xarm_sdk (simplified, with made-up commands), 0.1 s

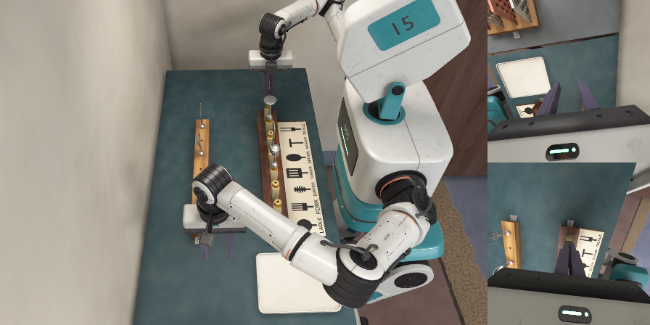R 321 -313 149, 0 0 -100, -100 0 0, 4. L 480 270 179, 0 0 -100, 100 0 0, 43. Base. Camera 438 804 1106, -2 -66 -75, -100 3 0
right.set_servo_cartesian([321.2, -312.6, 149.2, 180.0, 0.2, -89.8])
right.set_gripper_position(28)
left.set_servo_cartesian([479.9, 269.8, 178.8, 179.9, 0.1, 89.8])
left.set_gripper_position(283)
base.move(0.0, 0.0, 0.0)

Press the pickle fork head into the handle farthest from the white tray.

right.set_servo_cartesian([321.7, -312.3, 152.9, 180.0, 0.1, -89.8])
right.set_gripper_position(0)
left.set_servo_cartesian([479.9, 269.8, 179.2, 179.9, 0.1, 89.7])
base.move(-0.1, 0.0, 0.0)
